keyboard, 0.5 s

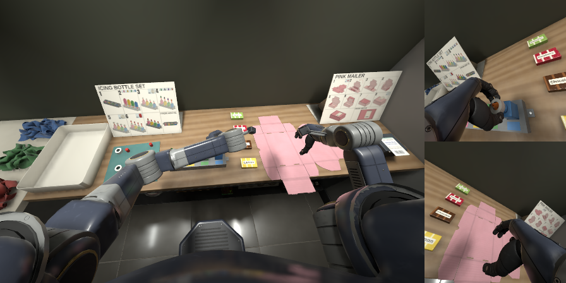R 371 494 333, 0 100 0, 18 0 98, 68, tips 15 5 125, 24 88 125, 6 89 125, -10 41 66, -21 39 60. L 31 578 373, 0 100 0, 47 0 -88, 26, tips 15 -25 124, 24 -66 125, 6 -67 125, -11 -43 56, -22 -42 51. Base. Camera 710, 0 82 57, 100 0 0

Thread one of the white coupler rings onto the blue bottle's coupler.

R> x1 L> f6 s1 e41 x15
